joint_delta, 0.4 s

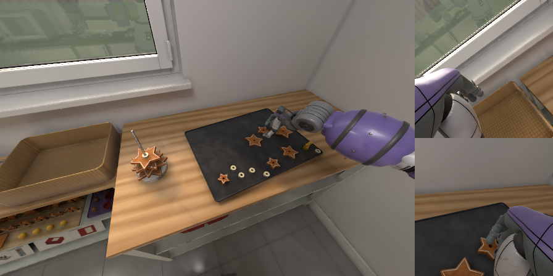R joints 61 68 -53 104 44 -50 80, 549 -319 91, 20 36 -91, 87 -49 0, 40, tips 15 9 117, 15 85 118, 6 43 74, -10 40 66. L joints 91 87 -41 105 80 -86 26, 441 447 345, 0 -1 -100, -99 -17 0, 96, tips 15 12 123, 21 -106 124, 4 -106 125, -13 -107 122. Torso joints 478. Base. Camera 141 -10 508, 68 -9 -73, -13 -99 0

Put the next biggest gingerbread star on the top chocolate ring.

R471526525416463496595501t500501499i500500500m500500500r500500500 L500500500500499500500500 B500500500
